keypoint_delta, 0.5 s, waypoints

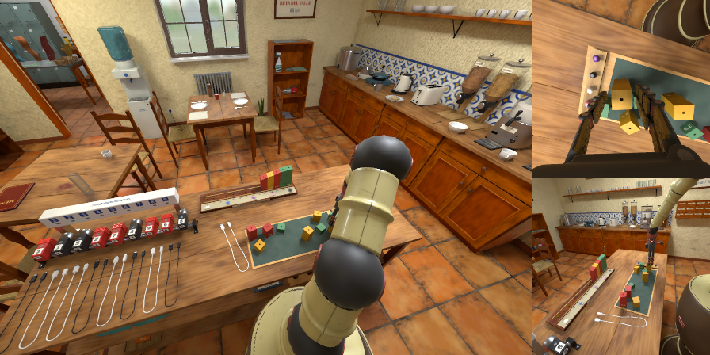R 366 835 560, 0 100 -1, -84 0 -55, 58. Base. Camera 947, 0 68 73, 100 0 0

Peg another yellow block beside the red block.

R500508499500500501500500501 B500500500
